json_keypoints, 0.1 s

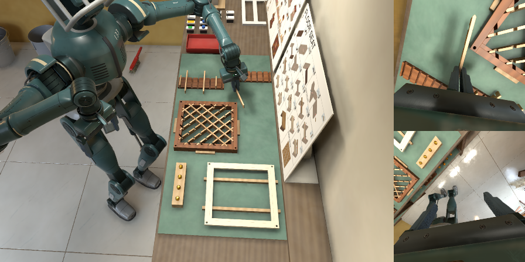R 360 -298 1188, 0 0 -100, 0 -100 0, 110. L 484 348 926, 12 11 -99, -67 -73 -16, 5. Base. Camera 972 -673 2057, -35 51 -79, 84 55 -2
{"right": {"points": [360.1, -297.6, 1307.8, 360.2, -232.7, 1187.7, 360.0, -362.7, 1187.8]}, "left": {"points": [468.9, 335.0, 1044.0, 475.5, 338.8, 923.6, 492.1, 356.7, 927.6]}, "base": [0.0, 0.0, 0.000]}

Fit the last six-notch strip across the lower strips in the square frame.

{"right": {"points": [360.2, -297.8, 1307.7, 360.4, -232.8, 1187.7, 360.1, -362.8, 1187.7]}, "left": {"points": [465.4, 280.5, 1043.6, 471.0, 283.7, 923.4, 483.0, 299.5, 926.0]}, "base": [-0.1, -0.3, 0.000]}
